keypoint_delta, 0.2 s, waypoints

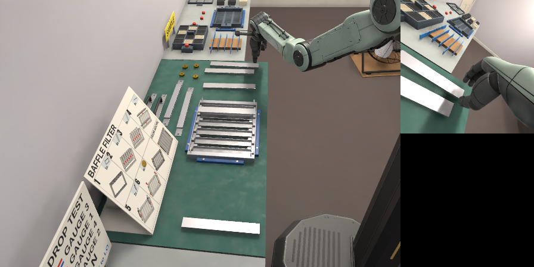R 213 906 1528, 0 100 0, 19 0 98, 41, tips 19 26 149, 31 87 150, 9 86 150, -13 48 79. Base. Camera 976, -4 67 74, 100 6 0

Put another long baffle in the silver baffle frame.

R500500500499500495501500504t500499500i500500500r500500500 B547500499
